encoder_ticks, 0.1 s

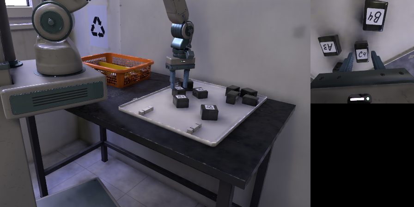R joints 23 40 11 116 -17 26 -75, 500 -108 55, 0 0 -100, -97 23 0, 47. Torso joints 522. Base. Camera -158 -853 379, 54 75 -38, 82 -58 3
2310,2505,2177,3364,1851,2339,1189,47,522,0,0,2048

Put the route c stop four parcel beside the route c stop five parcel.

2303,2526,2168,3361,1844,2319,1196,47,522,0,0,2048
